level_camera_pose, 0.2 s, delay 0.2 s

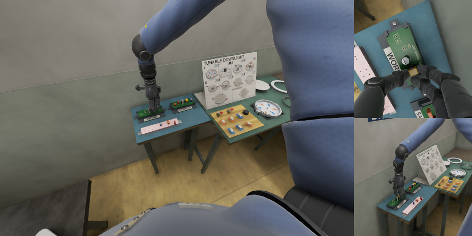R -140 508 548, 0 100 0, 9 0 100, 7, tips 0 -18 176, 15 18 178, -15 5 176. Camera 556, 0 74 67, 100 0 0
R465627387500600500509500600007t500500500i500500500m500500500

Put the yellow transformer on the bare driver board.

R465627387500600500509500600013t500496500i500504500m500503500
